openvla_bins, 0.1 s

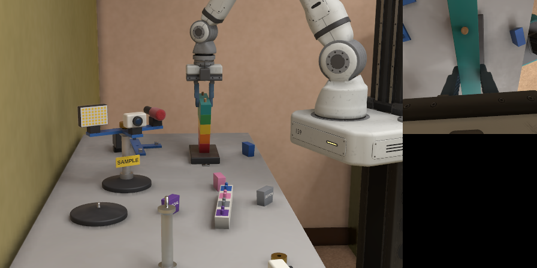R 9 -98 1999, 0 97 23, 100 -2 6, 31. Base. Camera 533, 0 -97 -22

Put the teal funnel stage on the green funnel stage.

128 128 128 128 128 128 112 128 128 128
